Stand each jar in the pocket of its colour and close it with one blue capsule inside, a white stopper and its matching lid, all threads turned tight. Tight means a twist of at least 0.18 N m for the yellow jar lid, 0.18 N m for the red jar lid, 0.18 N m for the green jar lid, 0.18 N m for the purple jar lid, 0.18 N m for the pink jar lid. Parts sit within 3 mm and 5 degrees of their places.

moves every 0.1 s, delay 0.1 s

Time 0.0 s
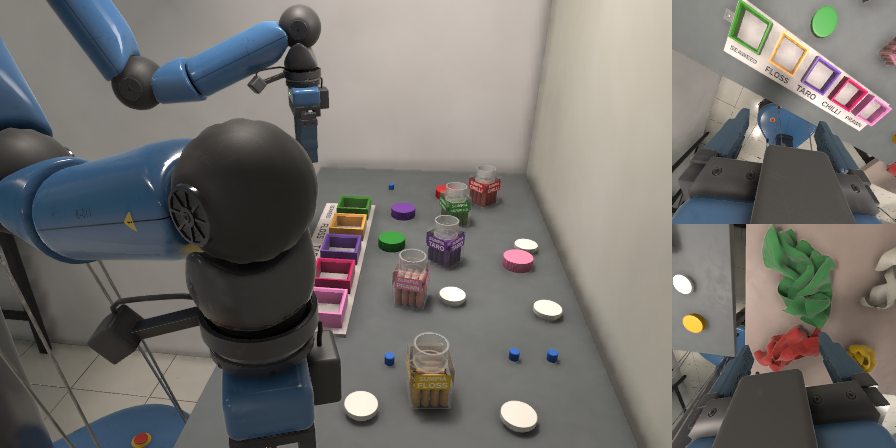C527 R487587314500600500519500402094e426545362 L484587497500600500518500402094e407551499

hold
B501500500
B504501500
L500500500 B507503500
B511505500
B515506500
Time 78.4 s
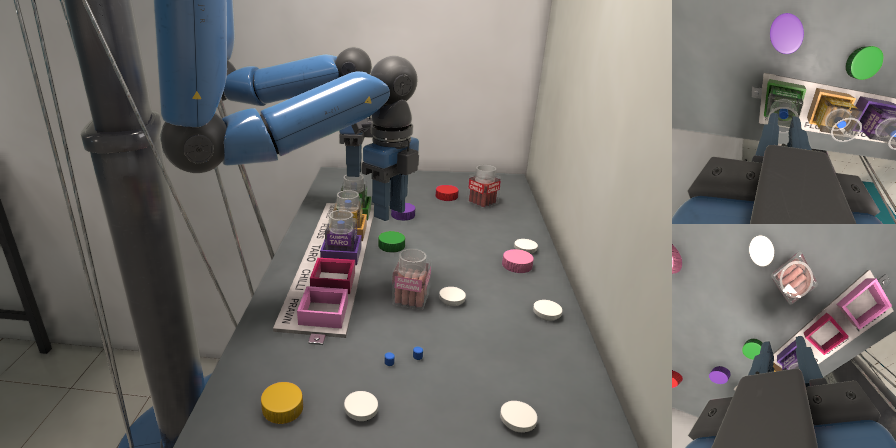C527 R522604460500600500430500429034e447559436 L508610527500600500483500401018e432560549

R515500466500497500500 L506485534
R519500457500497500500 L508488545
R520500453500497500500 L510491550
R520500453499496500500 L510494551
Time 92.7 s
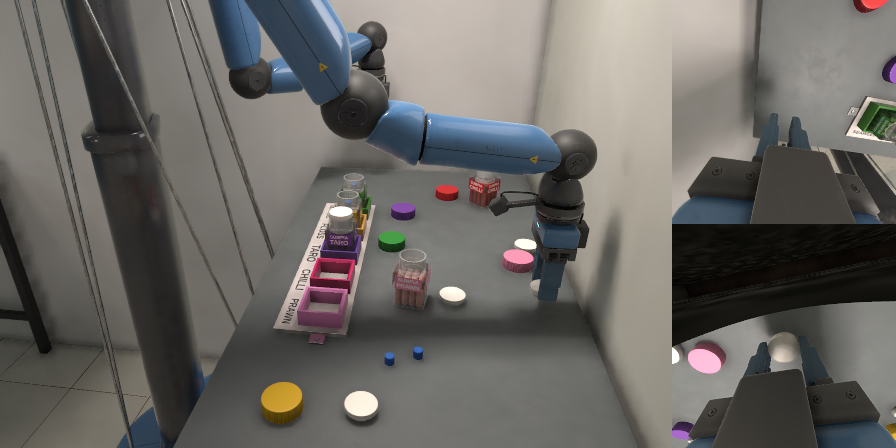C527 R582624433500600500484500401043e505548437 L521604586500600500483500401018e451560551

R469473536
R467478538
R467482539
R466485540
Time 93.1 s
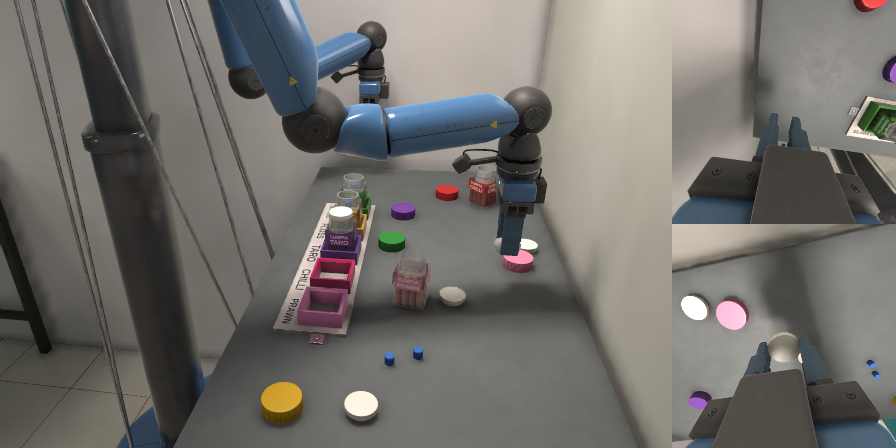C527 R569613449500600500484500401043e491555442 L521604586500600500483500401018e451560551

R465487540
R465489541
R465490541
R465492542
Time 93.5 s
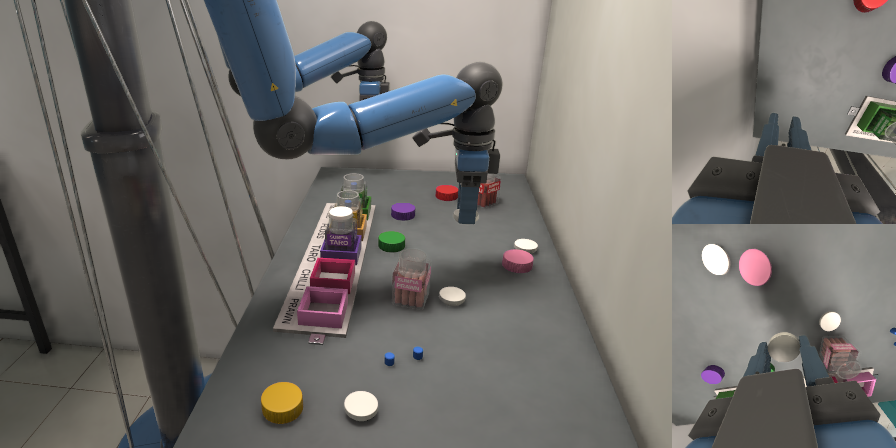C527 R555607467500600500484500401043e480558445 L521604586500600500483500401018e451560551

R465494542
R464495542
R464496541
R464497542
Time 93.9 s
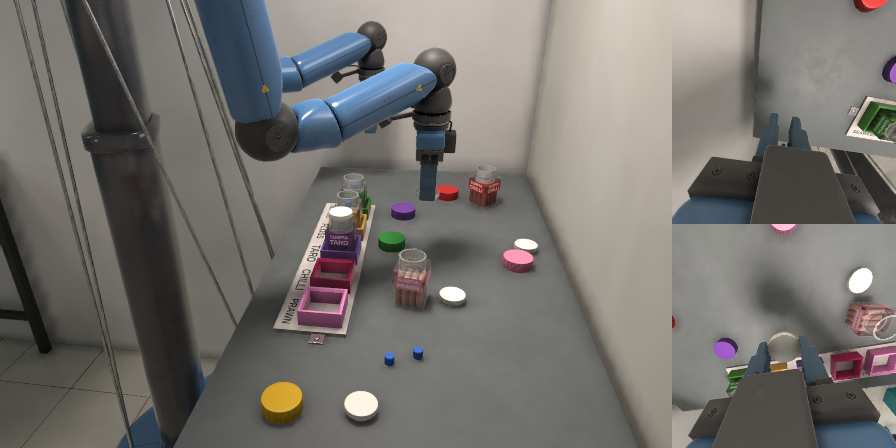C527 R540604485500600500484500401043e472559447 L521604586500600500483500401018e451560551

R465498542
R464499542
R464500542
R465501542
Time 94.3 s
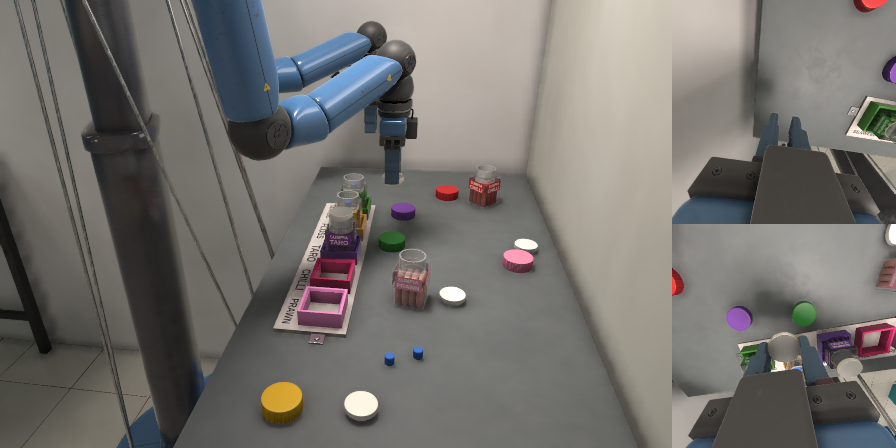C527 R525603504500600500484500401043e469560449 L521604586500600500483500401018e451560551

R466502540
R468502538
R473504532
R480505525
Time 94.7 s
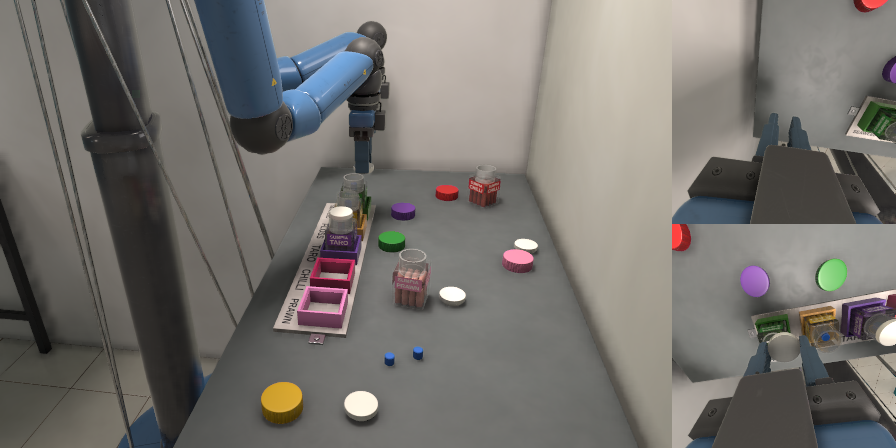C527 R511604521500600500484500401043e469559454 L521604586500600500483500401018e451560551

R489508514
R496510505
R499507500
R500503499
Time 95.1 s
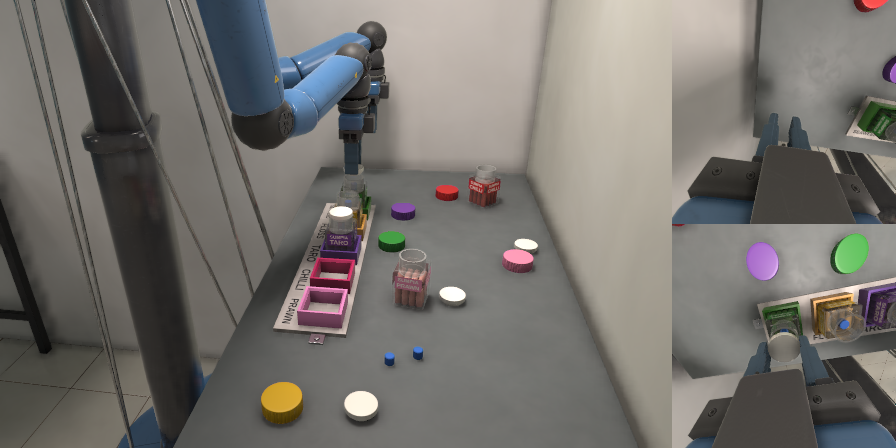C527 R507608527500600500484500401043e469558457 L521604586500600500483500401018e451560551

hold
hold
hold
R500503500
R501506500
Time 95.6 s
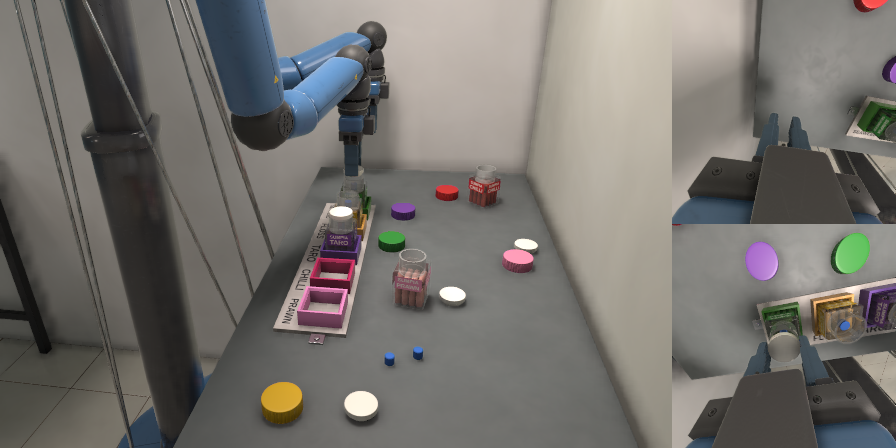C527 R508609526500600500484500401043e469559457 L521604586500600500483500401018e451560551

R501508500
R500509500
R499508500
R500508500
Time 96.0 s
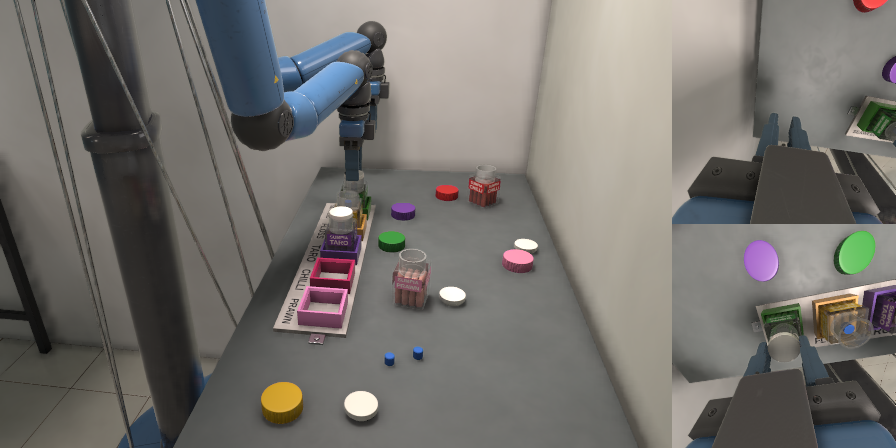C527 R508612527500600500484500401043e469558457 L521604586500600500483500401018e451560551

R500507500
hold
hold
R500503499
R500500499500500500517
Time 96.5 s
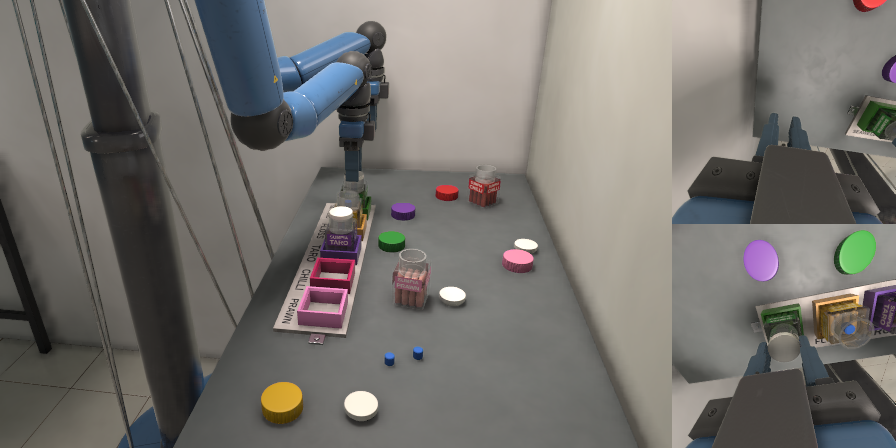C527 R508612527500600500484500401043e469558457 L521604586500600500483500401018e451560551

hold
hold
R499499500
hold
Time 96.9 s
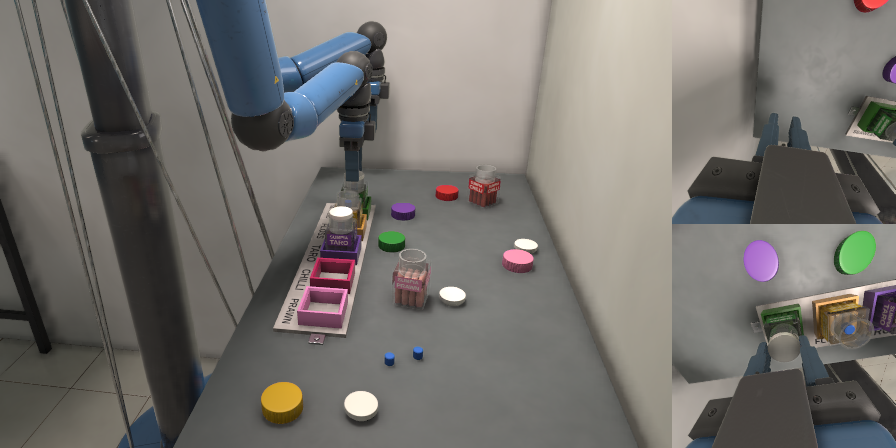C527 R508612527500600500484500401048e469559457 L521604587500600500483500401018e451560551

R500499500
hold
hold
hold
R500495500
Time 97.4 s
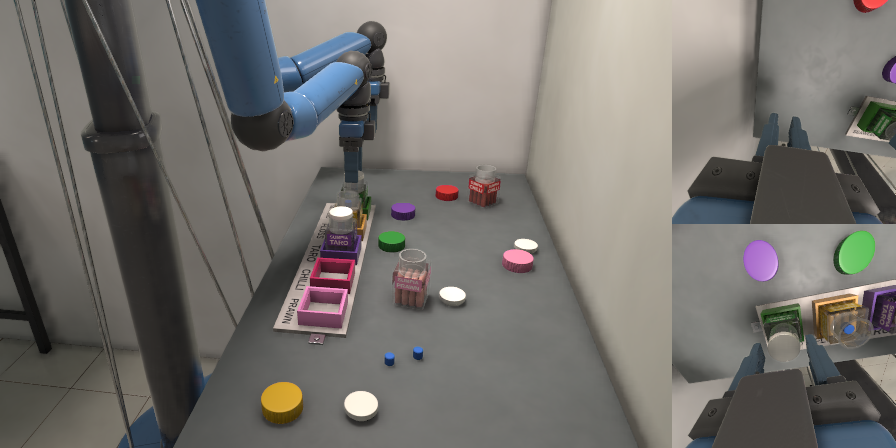C527 R508611526500600500484500401060e469559457 L521604586500600500483500401018e451560551

R500490500
R500485500
R500484500
R500487500
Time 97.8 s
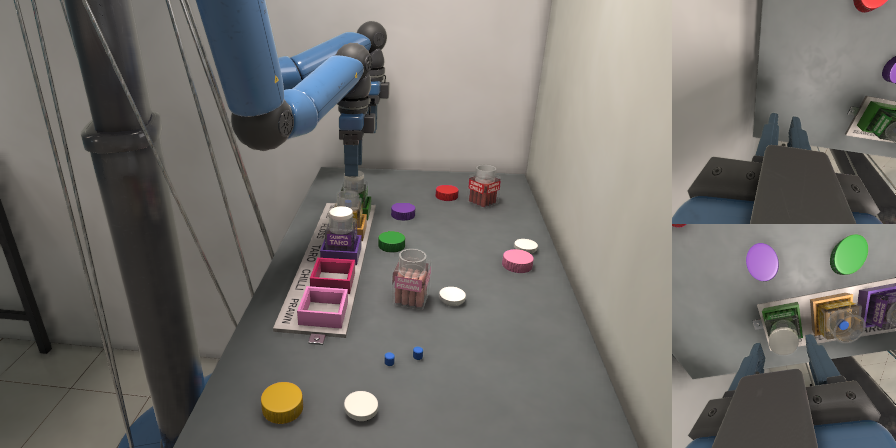C527 R508607526500600500484500401060e469559457 L521604586500600500483500401018e451560551

R500492500
R500496500
hold
hold
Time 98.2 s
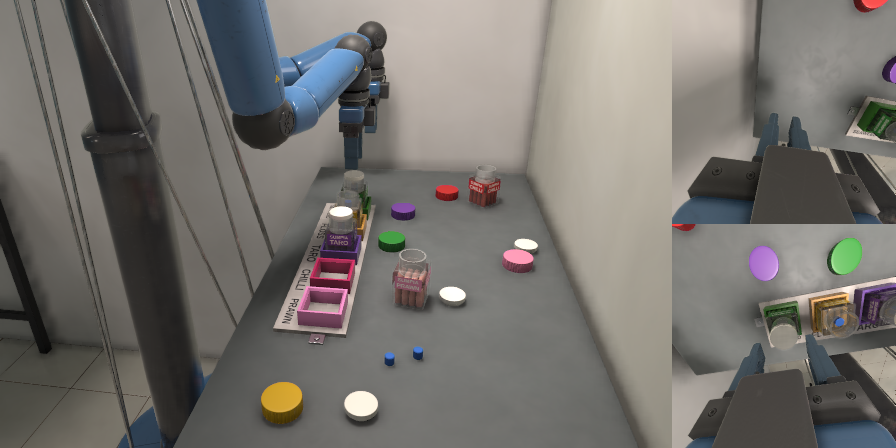C527 R508604526500600500484500401060e470558457 L521604586500600500483500401018e451560551

hold
B500500497
B500500489
B500500477
B500500465
B500500454
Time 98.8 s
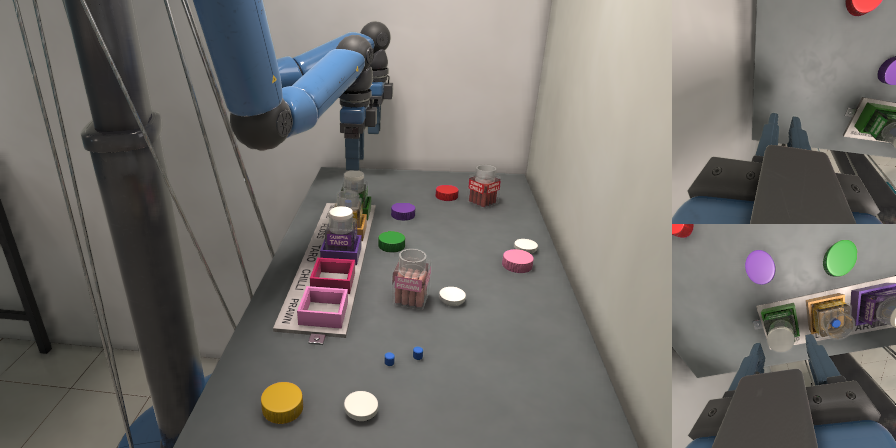C527 R509604524500600500480500402060e468558456 L524604583500600500480500402018e453560551

B500500444
B500500436
B500501431
B500501427
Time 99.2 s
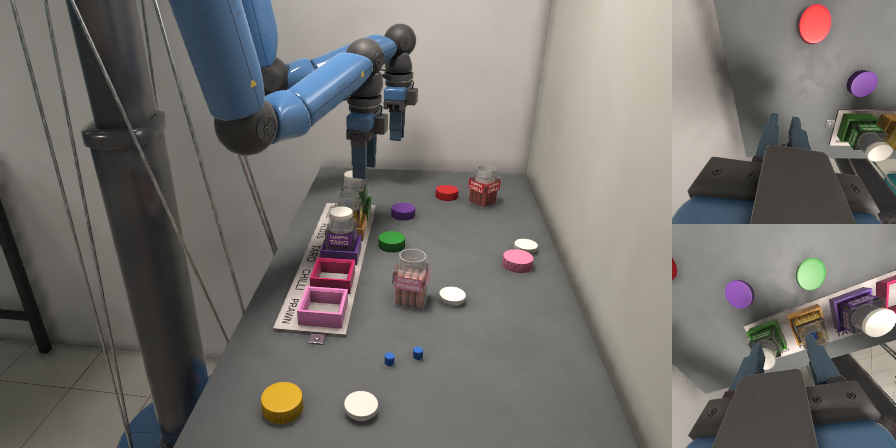C527 R514604510500600500464500407060e462558450 L538604567500600500464500407018e463560546

B500501424
B500500424
B500500426
B500500430
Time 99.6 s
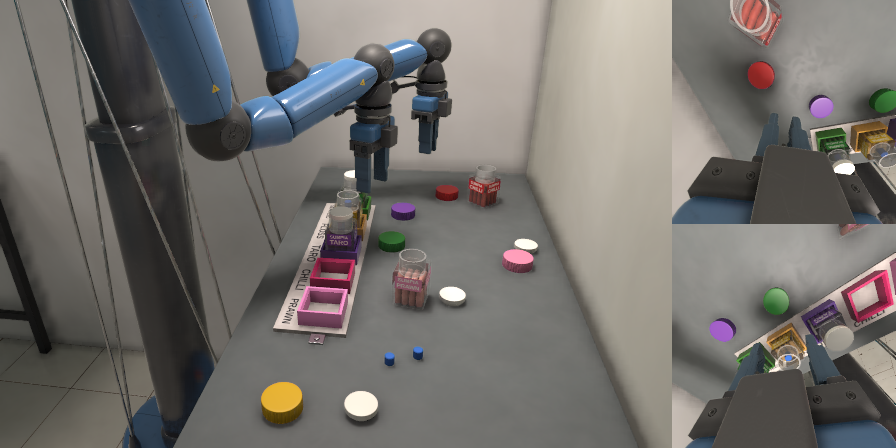C527 R516604491500600500444500417060e453558445 L553604540500600500444500417018e475560538

B499500436
B499500443
B500501452
B500501463
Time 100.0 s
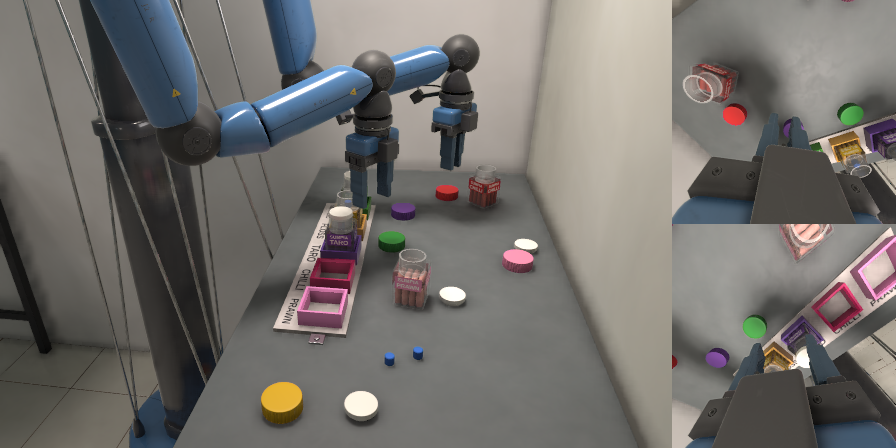C527 R514604474500600500429500430060e443558441 L560604515500600500428500430018e483560528

B500500475
B500500487
hold
hold
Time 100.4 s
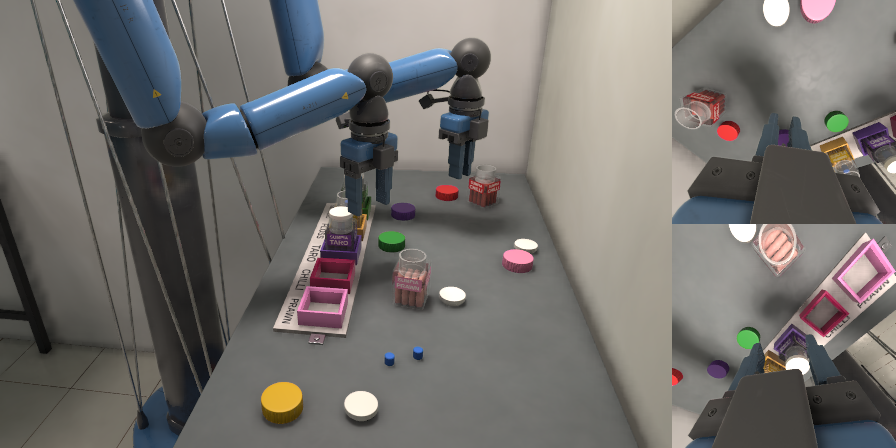C527 R513604467500600500423500436060e439558440 L562604504500600500423500436018e486560524

hold
hold
hold
hold
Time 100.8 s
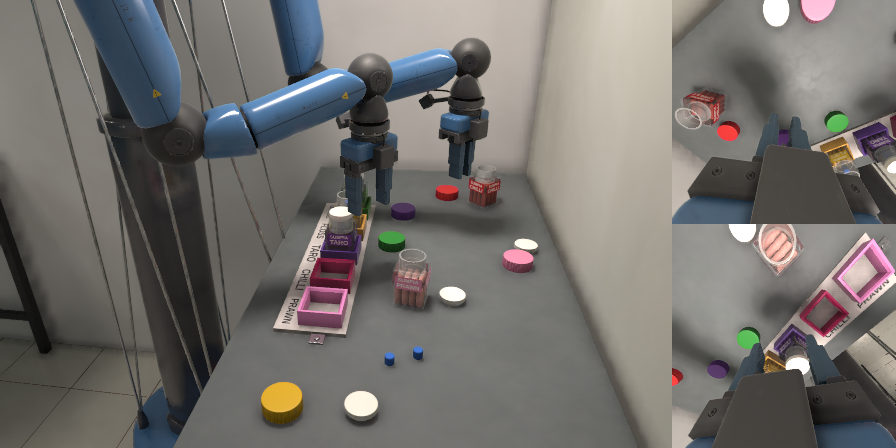C527 R513604468500600500423500436060e439558440 L562604504500600500423500436018e486560524

R499500488 L506500509500501500540
R498500475 L513500520500502500540
R497500461 L519500530500504500540
R497500451 L524500538500504500540
